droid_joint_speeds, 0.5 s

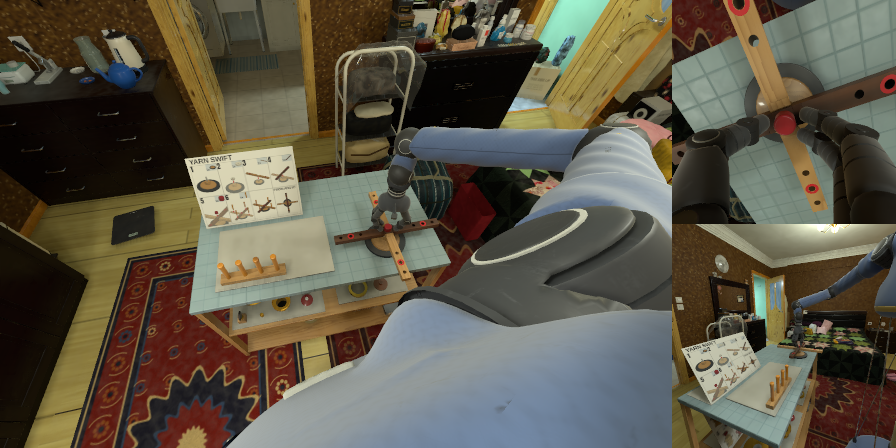R joints 26 75 -48 108 -75 -19 71, 518 -572 106, -3 1 -100, 72 69 -2, 37, tips 0 -31 177, 15 29 178, -15 29 178. Torso joints 873. Base. Head -34 52. Camera 116 -52 940, 50 -34 -80, -56 -83 0

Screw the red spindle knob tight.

[0.05, 0.01, -0.07, 0.00, 0.03, 0.01, -1.80, 0.75, 0.000, 0.000, 0.000, 0.000, 0.000, 0.000, 0.000, 0.000, 0.000, 0.000, 0.000, 0.000, 0.000, 0.00, 0.00]
